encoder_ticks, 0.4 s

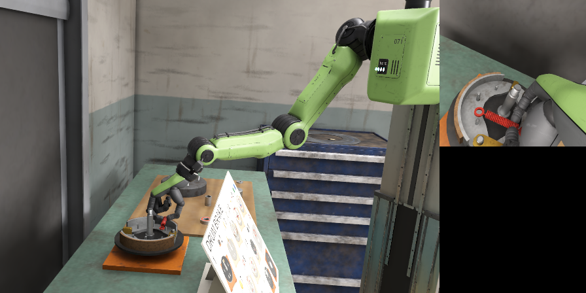R joints 28 9 58 -53 36, 636 -253 912, 4 22 -98, 83 -55 -9, 1, tips 18 34 106, 19 56 108, 7 45 65, -10 42 57. Torso joints 896. Base. Camera 1063 737 1380, -50 -84 -22, -87 50 6
2365,2150,2709,1440,2455,1,18,34,106,19,56,108,7,45,65,-10,42,57,896,0,0,2048

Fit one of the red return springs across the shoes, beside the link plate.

2368,2149,2681,1469,2455,0,19,39,104,19,53,106,7,45,64,-10,42,57,896,0,0,2048
